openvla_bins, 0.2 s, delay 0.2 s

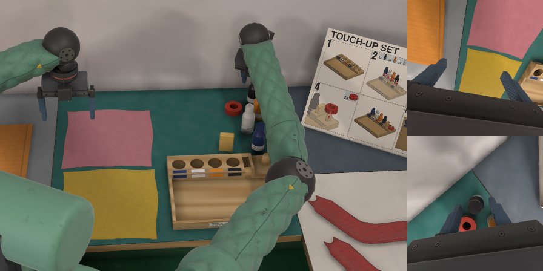R 157 -167 2083, 7 51 86, 94 25 -22, 54. L -348 -55 1746, -5 76 65, 99 -4 12, 110. Base. Camera 2127, 5 -76 -65

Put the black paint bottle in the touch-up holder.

128 128 129 128 128 128 32 128 128 128 128 128 128 255 128 128 128
